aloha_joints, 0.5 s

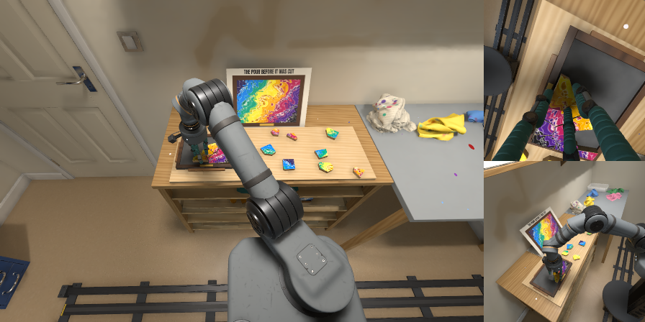R joints -34 0 56 77 -15 54 44, 571 338 73, 2 0 -100, 41 91 1, 43. Torso joints 810. Base. Camera 12 167 813, 58 -2 -82, -3 -100 0
[-0.596, 0.008, 0.969, 1.349, -0.264, 0.942, 0.774, 0.33, 0.810, 0.000, 0.000, 0.000]

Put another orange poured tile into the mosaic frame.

[-0.600, 0.011, 0.979, 1.370, -0.259, 0.897, 0.795, 0.29, 0.810, 0.000, 0.000, 0.000]
